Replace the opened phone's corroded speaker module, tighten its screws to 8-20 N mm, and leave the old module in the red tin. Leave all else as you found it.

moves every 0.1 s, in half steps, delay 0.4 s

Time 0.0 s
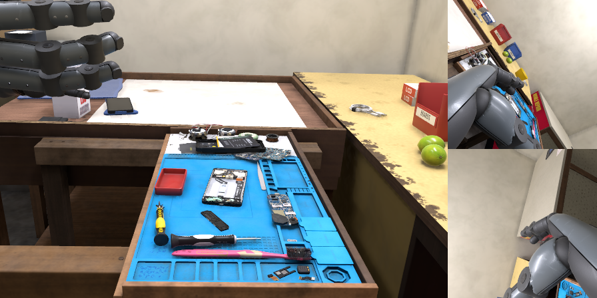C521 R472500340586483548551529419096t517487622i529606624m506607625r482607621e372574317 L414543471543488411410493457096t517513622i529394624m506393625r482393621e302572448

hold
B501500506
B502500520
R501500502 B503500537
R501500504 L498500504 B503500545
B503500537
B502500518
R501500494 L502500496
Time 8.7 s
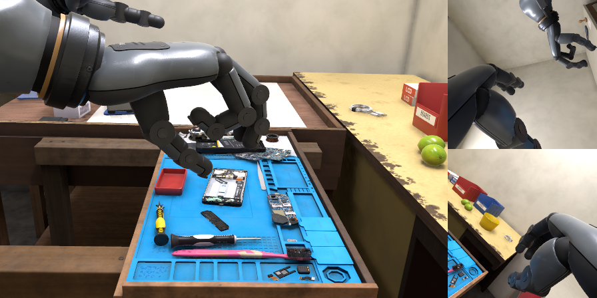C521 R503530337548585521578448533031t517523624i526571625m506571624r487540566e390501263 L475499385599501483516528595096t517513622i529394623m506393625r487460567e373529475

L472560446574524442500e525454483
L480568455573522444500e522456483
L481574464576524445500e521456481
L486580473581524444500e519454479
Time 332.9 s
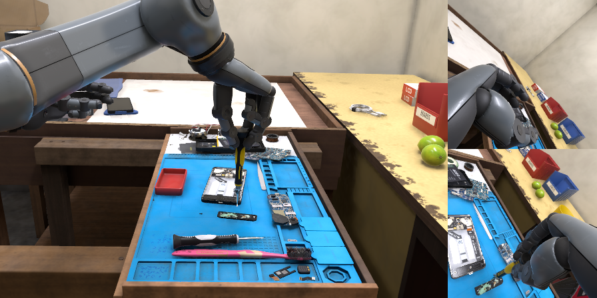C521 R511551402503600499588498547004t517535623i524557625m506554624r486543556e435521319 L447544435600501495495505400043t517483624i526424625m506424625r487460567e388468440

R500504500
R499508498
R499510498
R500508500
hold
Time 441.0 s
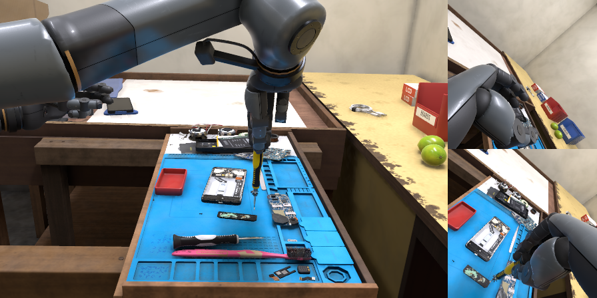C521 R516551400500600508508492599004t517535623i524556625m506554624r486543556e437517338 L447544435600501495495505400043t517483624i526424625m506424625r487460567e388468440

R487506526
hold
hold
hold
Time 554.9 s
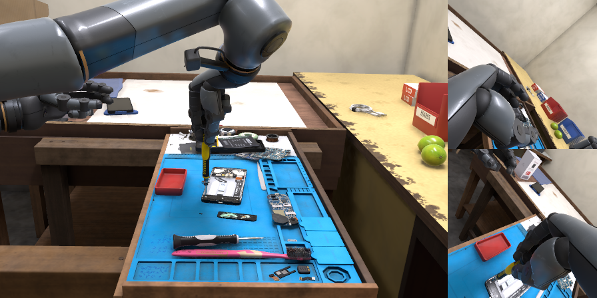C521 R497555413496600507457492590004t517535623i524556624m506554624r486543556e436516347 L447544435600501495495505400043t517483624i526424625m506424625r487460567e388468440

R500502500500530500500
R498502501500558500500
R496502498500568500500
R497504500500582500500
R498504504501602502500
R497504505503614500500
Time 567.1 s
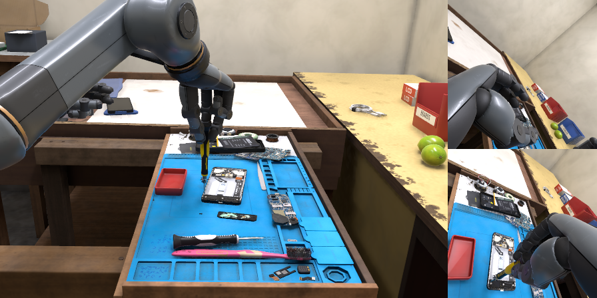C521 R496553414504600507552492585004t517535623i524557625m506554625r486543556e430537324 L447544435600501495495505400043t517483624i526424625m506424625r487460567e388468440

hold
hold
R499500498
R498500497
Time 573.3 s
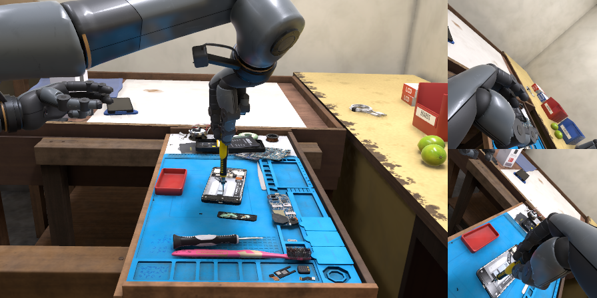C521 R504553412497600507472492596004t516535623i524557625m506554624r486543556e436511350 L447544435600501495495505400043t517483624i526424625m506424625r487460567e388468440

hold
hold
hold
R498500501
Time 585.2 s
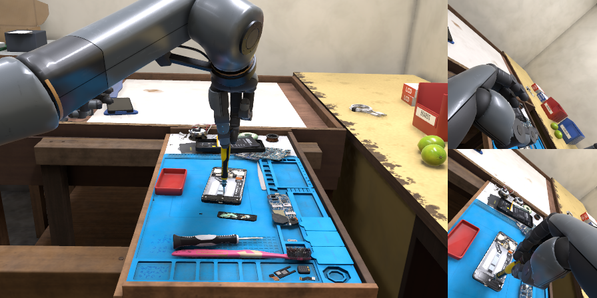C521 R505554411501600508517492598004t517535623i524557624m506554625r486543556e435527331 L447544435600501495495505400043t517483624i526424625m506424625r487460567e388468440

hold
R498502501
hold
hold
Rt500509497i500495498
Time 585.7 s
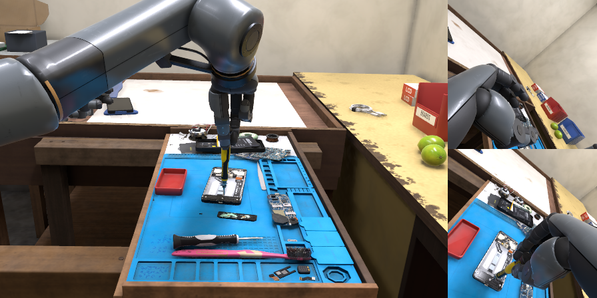C521 R505555411501600508517492598004t517535623i524557625m506554625r486543556e435527331 L447544435600501495495505400043t517483624i526424625m506424625r487460567e388468440

Rt501510497i500494498
Rt501511497m500495498
Ri500494498
hold
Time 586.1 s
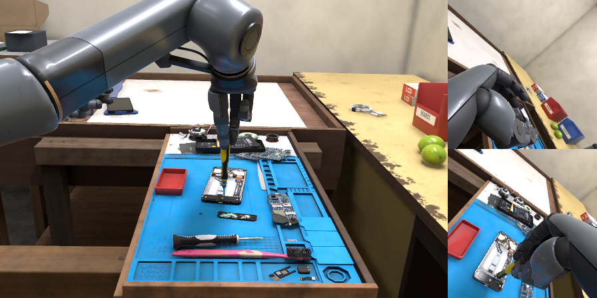C521 R505555411501600508517492598004t517535623i524557625m506554624r486543556e434527331 L447544435600501495495505400043t517483624i526424625m506424625r487460567e388468440

R500500500t501511496
R500496500
hold
R498496501
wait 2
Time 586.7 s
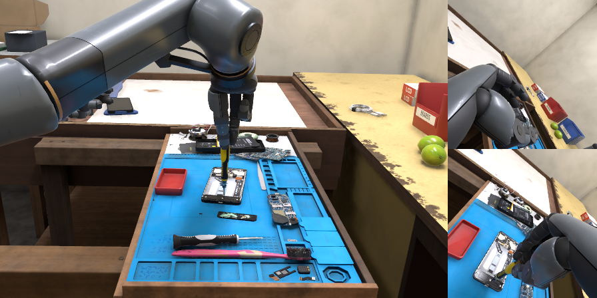C521 R505555411501600508517492598004t517535623i524557625m506554625r486543556e434527331 L447544435600501495495505400043t517483624i526424625m506424625r487460567e388468440

hold
R498500501
R498500504
hold
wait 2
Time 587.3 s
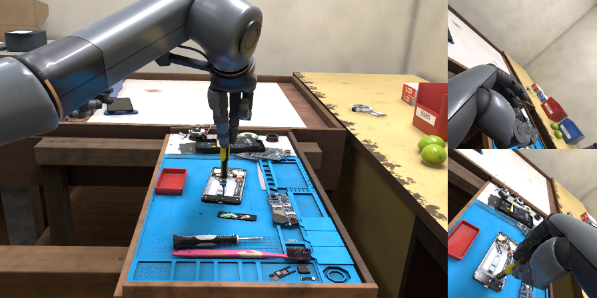C521 R505554412501600508517492598004t517535623i524557625m506554625r486543556e434527331 L447544435600501495495505400043t517483624i526424625m506424625r487460567e388468440

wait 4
R498502501
hold
R500504500
hold
hold
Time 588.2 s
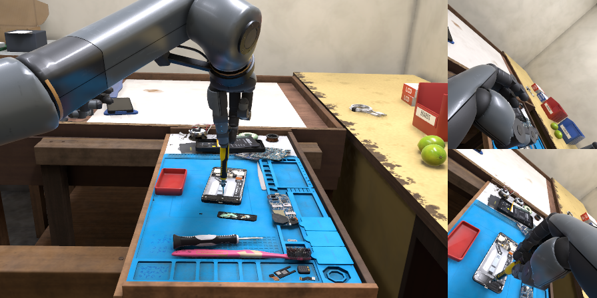C521 R504554412501600508517492598004t517535623i524557625m506554625r486543556e434527331 L447544435600501495495505400043t517483624i526424625m506424625r487460567e388468440

R500504500498538501500
R500504500498578501500
R494504499500592500500
R496502501502588499500
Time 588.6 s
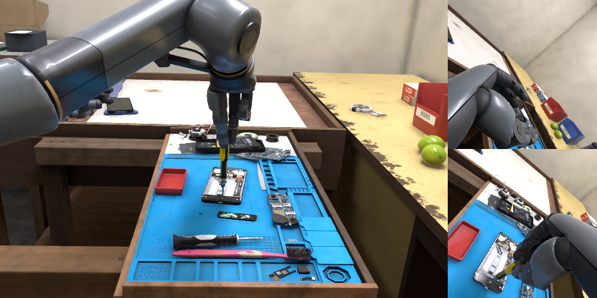C521 R504555412501600508517492598004t517535623i524557625m506554625r486543556e434527331 L447544435600501495495505400043t517483624i526424625m506424625r487460567e388468440

R498502501502556499500
R500502503502522499500
hold
hold
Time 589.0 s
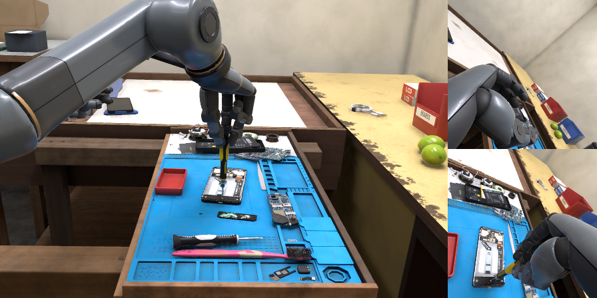C521 R504555412504600505569493572004t516535623i524556625m506554625r486543556e431534325 L447544435600501495495505400043t517483624i526424625m506424625r487460567e388468440

R500504500498540501500
R500504503498582501500t502510498
R499502506500598500500t502511497i500493497
R501502504500592500500
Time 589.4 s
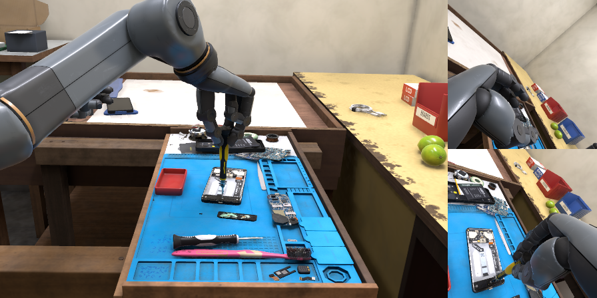C521 R504555412506600506576492565004t516535623i524556625m506554625r486543556e431535326 L447544435600501495495505400043t517483624i526424625m506424625r487460567e388468440

R500502503499560498500
R500502500499524498500i500494498
hold
hold
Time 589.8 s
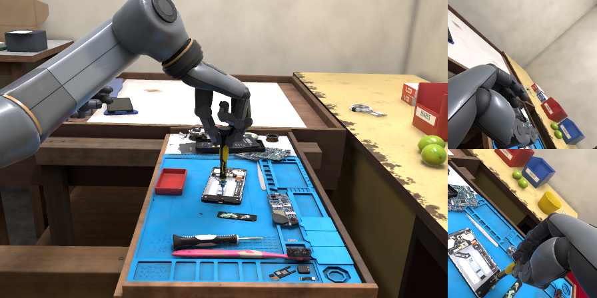C521 R504555412507600501599493508004t516535623i524556624m506554625r486543556e430536337 L447544435600501495495505400043t517483624i526424625m506424625r487460567e388468440

hold
Rt501510497
R500502500500504500500t502511497i500493498
R500504500500524500500
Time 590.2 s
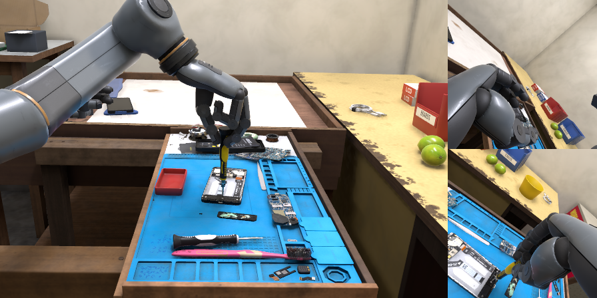C521 R504555412507600500600493497004t516535623i524557625m506554625r486543556e430536340 L447544435600501495495505400043t517483624i526424625m506424625r487460567e388468440

R501504502500548500500
R501504504500560500500
R500504503500558500500
R500502500500536500500
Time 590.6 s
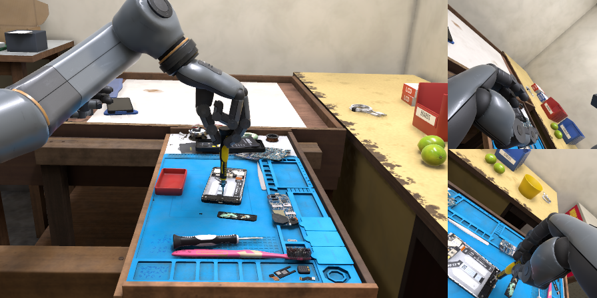C521 R504555412507600500599493490004t516535623i524556625m506554625r486543556e430536342 L447544435600501495495505400043t517483624i526424625m506424625r487460567e388468440

hold
hold
hold
R501496502
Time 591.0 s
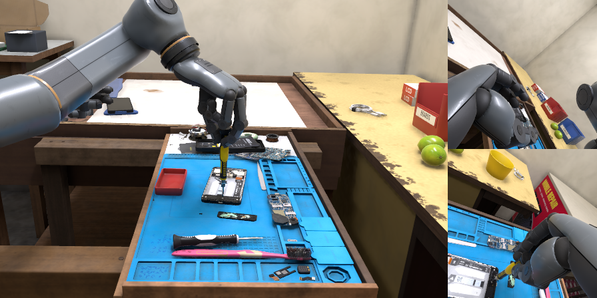C521 R504555413507600497589493455004t517535623i524556625m506554625r486543556e429533353 L447544435600501495495505400043t517483624i526424625m506424625r487460567e388468440

R500492500500492500500
R500492500500454500500
R499496496500410500500e508526404
R498498494500388500500
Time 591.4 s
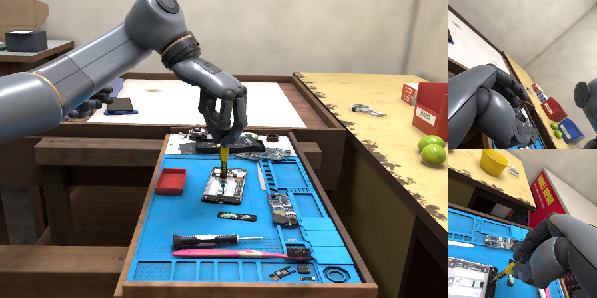C521 R504554413507600497589493454004t517535623i524557625m506554625r486543556e429532353 L447544435600501495495505400043t517483624i526424625m506424625r487460567e388468440

R498498494500384500500
R499500496500382500500
R502498499502390499500
R502496499503432498500
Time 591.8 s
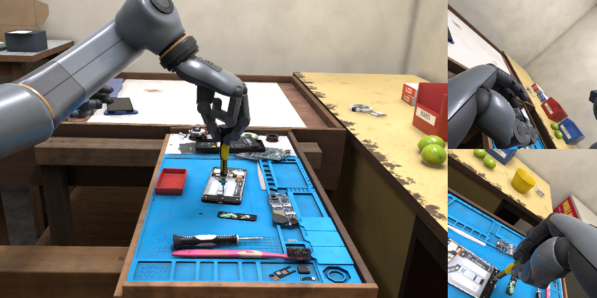C521 R504554412507600501600493507004t517535624i524557625m506554625r486543556e430536338 L447544435600501495495505400043t517483624i526424625m506424625r487460567e388468440

R500494500502474499500
hold
R500498500
hold
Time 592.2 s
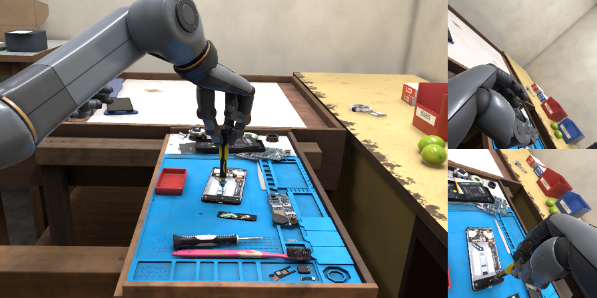C521 R504554412505600505570493571004t517535624i524557625m506554625r486543556e431535326 L447544435600501495495505400043t517483624i526424625m506424625r487460567e388468440

R500504500
R500506503
hold
hold
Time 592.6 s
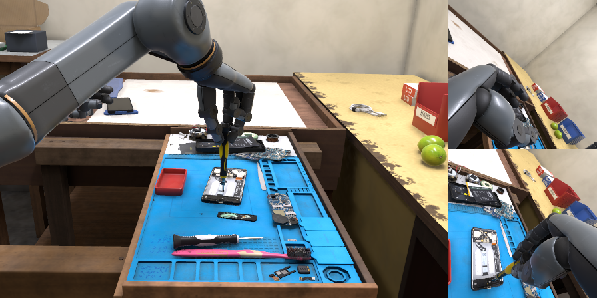C521 R504553412505600505568493573004t517535624i524557625m506554625r486543556e431534326 L447544435600501495495505400043t517483624i526424625m506424625r487460567e388468440

hold
hold
R500502500
hold
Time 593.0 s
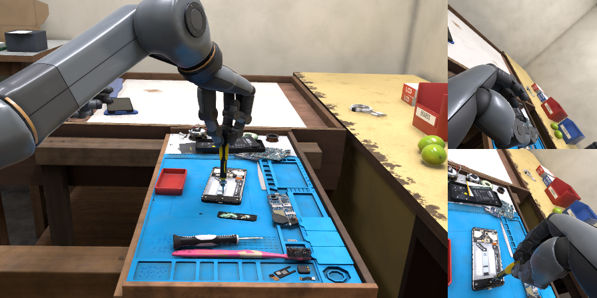C521 R504554412505600505568493573004t517535624i524557625m506554625r486543556e431535326 L447544435600501495495505400043t517483624i526424625m506424625r487460567e388468440

R500504500
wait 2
R499500498
R497498500t500511496
hold
R500498500
hold
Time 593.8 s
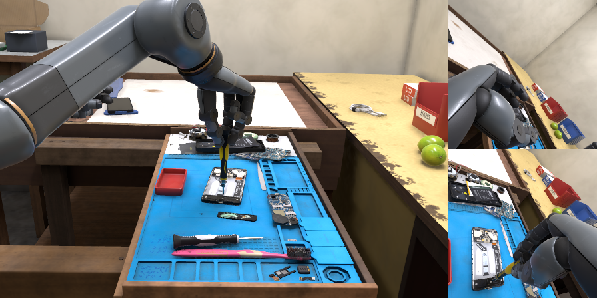C521 R504554412505600505568493573004t517535624i524557625m506554625r486543556e431535326 L447544435600501495495505400043t517483624i526424625m506424625r487460567e388468440

Rt501507498i500495498m500496498
hold
hold
R500498500
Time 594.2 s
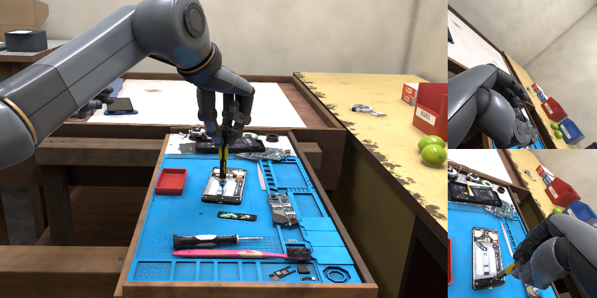C521 R504554412505600505569493572004t516535623i524556625m506554625r486543556e431535326 L447544435600501495495505400043t517483624i526424625m506424625r487460567e388468440

hold
R501498502
hold
hold
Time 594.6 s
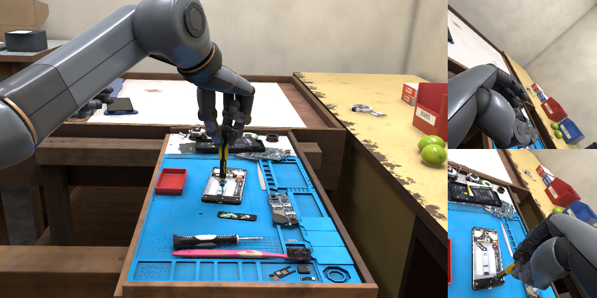C521 R504554412505600505568493572004t516535623i524556625m506554625r486543556e431535326 L447544435600501495495505400043t517483624i526424625m506424625r487460567e388468440

hold
R499502498
R498502497
hold
hold
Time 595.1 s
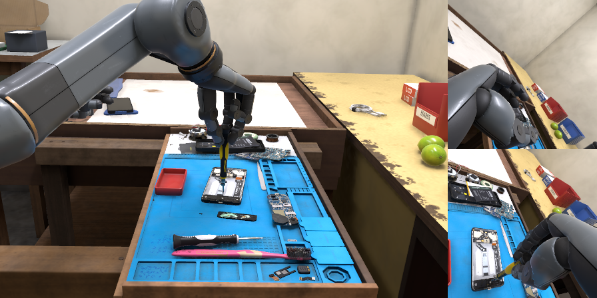C521 R504554412505600505568493573004t516535623i524556625m506554625r486543556e431535326 L447544435600501495495505400043t517483624i526424625m506424625r487460567e388468440

hold
hold
R500500500
R500502500
R500504500
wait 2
R498504501501536502500t501508498
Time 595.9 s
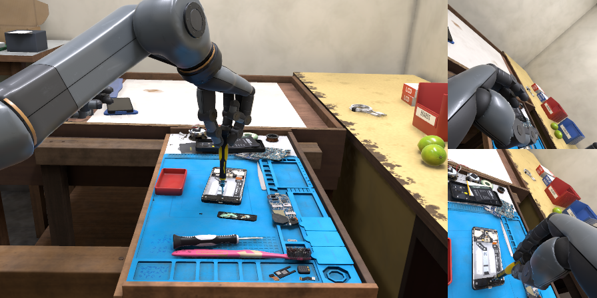C521 R504554412505600505569493572004t516535623i524556625m506554625r486543556e431535326 L447544435600501495495505400043t517483624i526424625m506424625r487460567e388468440

R498504501501570502500
R498502504500584500500t501510497i500495498
R498502504500580500500t501512497i500494498m500495498e499504544
R498502504499550498500t502512496
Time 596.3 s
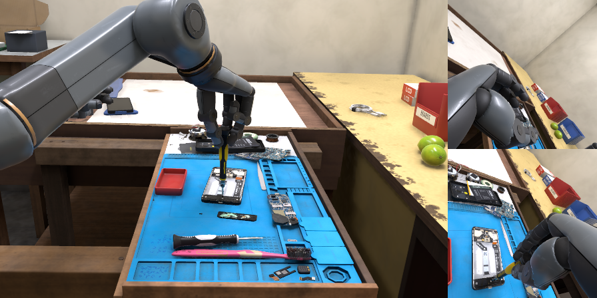C521 R504555412505600505575493565004t516535623i524556625m506554624r486543556e430536327 L447544435600501495495505400043t517483624i526424625m506424625r487460567e388468440

R498502501499520498500
hold
hold
R501502502500532500500
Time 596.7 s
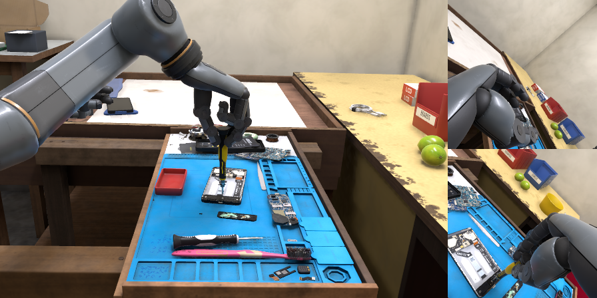C521 R504555413507600502598493520004t516535623i524556625m506554625r486543556e430537334 L447544435600501495495505400043t517483624i526424625m506424625r487460567e388468440

R501502504501566502500
R501502507500582500500
R501502504500578500500
R500502503500550500500
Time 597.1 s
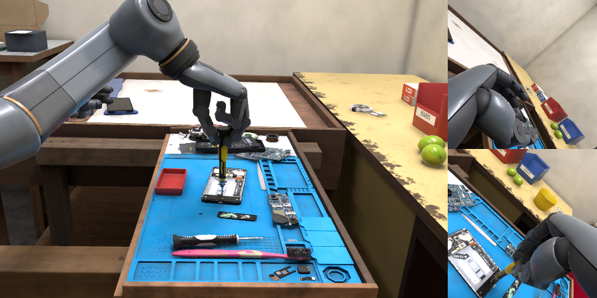C521 R504555412508600501599492509004t517535623i524557625m506554625r486543556e430537336 L447544435600501495495505400043t517483624i526424625m506424625r487460567e388468440

hold
hold
hold
R500494500
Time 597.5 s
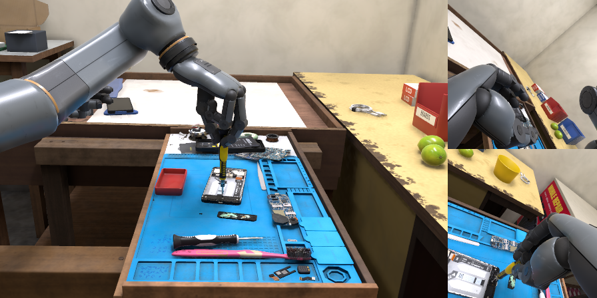C521 R504555413507600498591493460004t517535623i524557625m506554625r486543556e429534352 L447544435600501495495505400043t517483624i526424625m506424625r487460567e388468440

R500488500500498500500
R498484494500486500500
R492486486500468500500e509510450
R486490476500442500500
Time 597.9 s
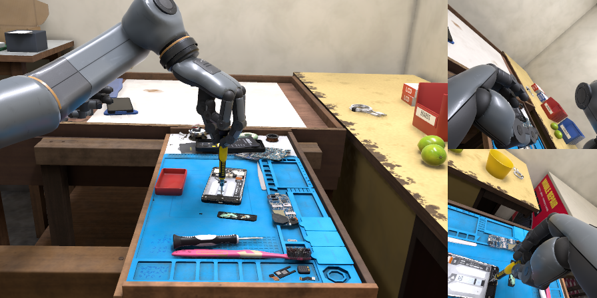C521 R504555413507600498591493459004t517535623i524557625m506554625r486543556e429534352 L447544435600501495495505400043t517483624i526424625m506424625r487460567e388468440

R482494468500420500500
R480498465500410500500
R480502465500408500500
R481506469500414500500
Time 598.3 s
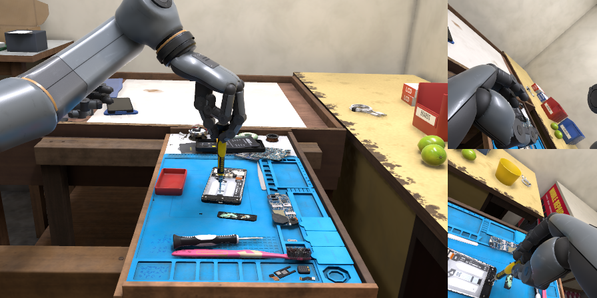C521 R502552410507600499598493482004t517535623i524557625m506554625r486543556e430536342 L447544435600501495495505400043t517483624i526424625m506424625r487460567e388468440

R485506474500426500500
R489506480500446500500
R493504488503466500500
R496502495501484502500
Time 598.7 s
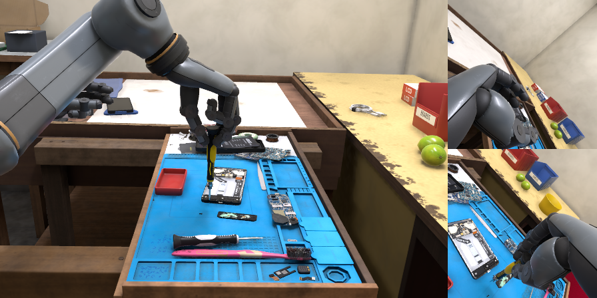C521 R498552403506600503589493546004t517535623i524557625m506554625r486543556e427540321 L447544435600501495495505400043t517483624i526424625m506424625r487460567e388468440

hold
R501498502500500500500
R500500500
Rt500511497
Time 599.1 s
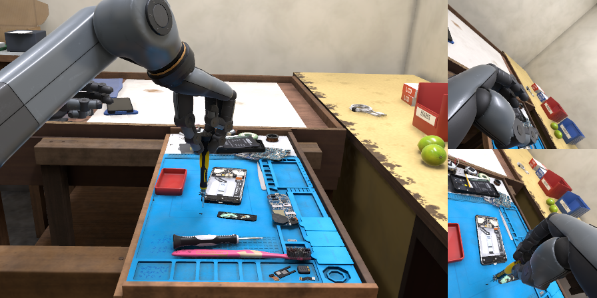C521 R496553400505600505572493569004t517535623i524557625m506554625r486543556e426540314 L447544435600501495495505400043t517483624i526424625m506424625r487460567e388468440

R499504498
R498506497
R498508497t501509497i500494498
R499506498t501507498i500495498m500496498
R500504500
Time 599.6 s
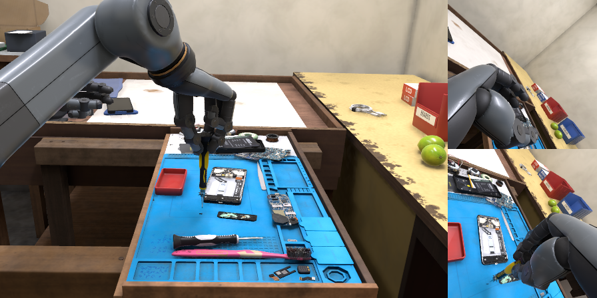C521 R496553400505600505572492569004t516535623i524557625m506554625r486543556e426540314 L447544435600501495495505400043t517483624i526424625m506424625r487460567e388468440

R500504500
hold
hold
hold
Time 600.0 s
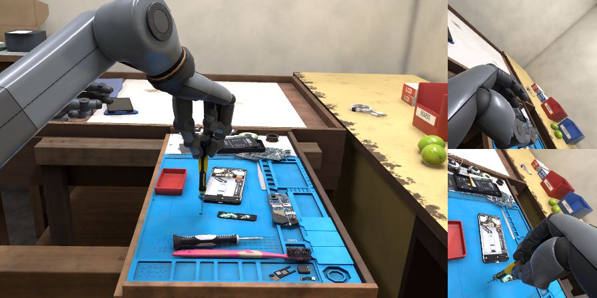C521 R496555400505600506572492569004t516535623i524557625m506554625r486543556e425541314 L447544435600501495495505400043t517483624i526424625m506424625r487460567e388468440

hold
hold
hold
hold
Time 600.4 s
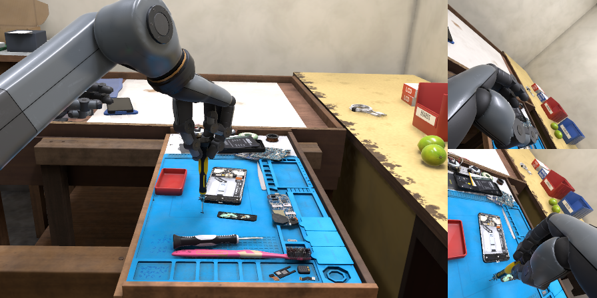C521 R496555400505600505572493569004t517535623i524557624m506554625r486543556e425541314 L447544435600501495495505400043t517483624i526424625m506424625r487460567e388468440

hold
hold
hold
R500500500
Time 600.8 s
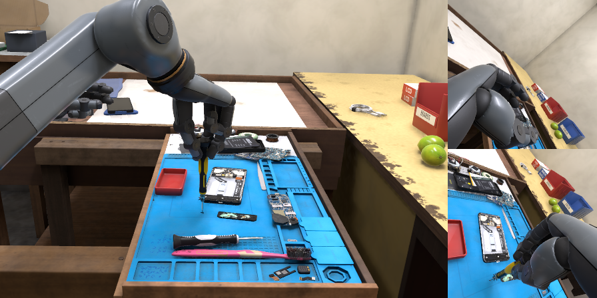C521 R496555400505600505572493569004t517535623i524557624m506554625r486543556e425541314 L447544435600501495495505400043t517483624i526424625m506424625r487460567e388468440

R500498500
R500494500
R500490500e505490496
R498488501
R498492501
hold
R500498500
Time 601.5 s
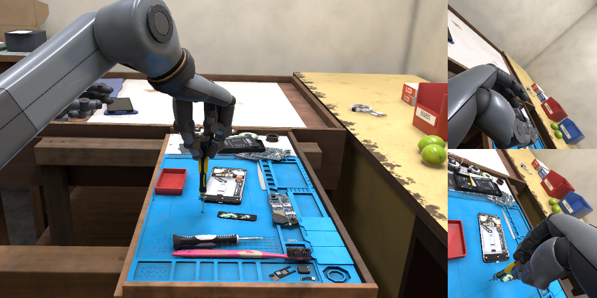C521 R496555400505600505572493569004t517535623i524557624m506554625r486543556e426540314 L447544435600501495495505400043t517483624i526424625m506424625r487460567e388468440

hold
hold
hold
R494492502 L512504486
R488486502 L525512467
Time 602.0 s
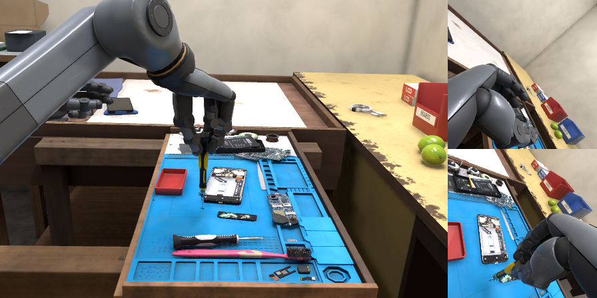C521 R496553400505600505572493569004t517535623i524557624m506554625r486543556e426539314 L447544435600501495495505400043t517483624i526424625m506424625r487460567e388468440

R477482503 L538518452501500502500
R467482506 L547520440
R459484507 L553524432500500503500
R458490508 L557526427500500503500
R467496506 L557526427501500504500
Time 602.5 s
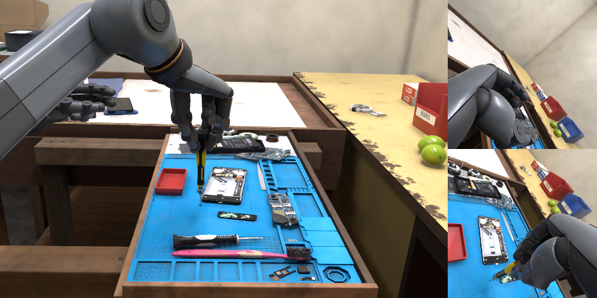C521 R494551400505600506572492569004t517535623i524557624m506554625r486543556e426539313 L451545431600502495495505400043t517483624i526424625m506424625r487460567e390472437

R478498505 L553524432t500499500i500501500
L549518449e508548481
L543514461m500501500e506544498
L538510477501502502500t500499500i500501500e506540511
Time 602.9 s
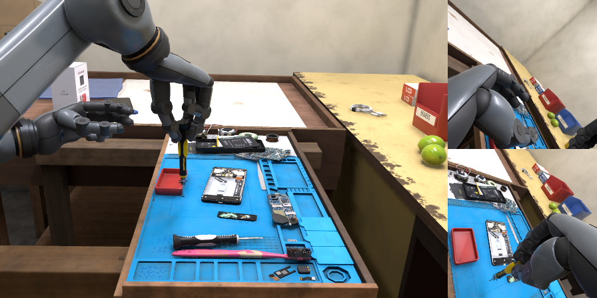C521 R486549402505600506572492569004t517535623i524557624m506554625r486543556e425540312 L463551416600503496496505400043t517483624i526424625m506424625r487460567e393482429

L538506487t500498500i500502500m500502500e505538516
L539504495t500496499i500503499m500502499e501530517
L539502497t500498500i500502500m500502500e503532513
L534500498t500498500i500502500m500502500e504530515
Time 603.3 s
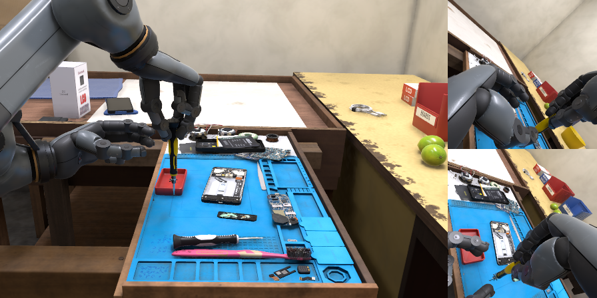C521 R484548402505600505572492569004t517535623i524557624m506554625r486543556e425540312 L473555405600505496496506400042t517482624i526424625m506424625r487460567e395492426

L528500500t500494500i500503500m500503500r500500498e501526514
L516500500t500500501i500499500m500501500r500500501e500516510
Lt500501500i500499500m500499500r500500501
Lm500499500r500500501
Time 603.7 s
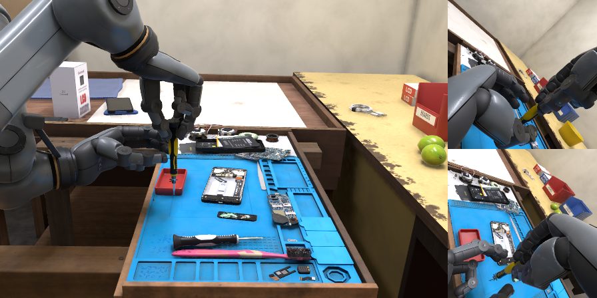C521 R484548402505600505572493569004t517535623i524557624m506554625r486543556e425541312 L482555404600505496495506400036t517480623i526427625m506426624r487460567e395499429

hold
hold
hold
L500500500t500495500i500505500m500505500
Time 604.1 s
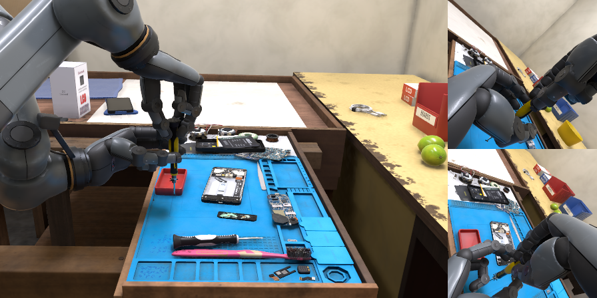C521 R484548402505600505572493569004t517535623i524557624m506554625r486543556e425541312 L485555404600505495495506400035t517479624i526427625m506427624r487460567e395501431

hold
Lt500495500i500505500m500505500
Lt500496500i500505500m500505500
Lt500497500i500505500m500505500
Lt500497500i499505500m500505500
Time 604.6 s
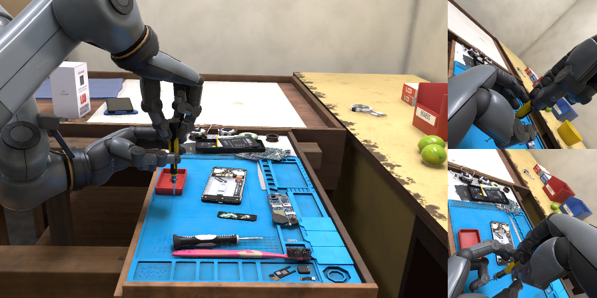C521 R484549402505600505572493569004t517535623i524557624m506554625r486543556e425541312 L485555404600505495495506400031t517477623i526429625m506429625r487460567e395501430

Lt500496500i499505500m500505500
Lt500496500i499505500m500505500
Lt500496500i499506500m500505500
Lt500496500i499506500m500505500
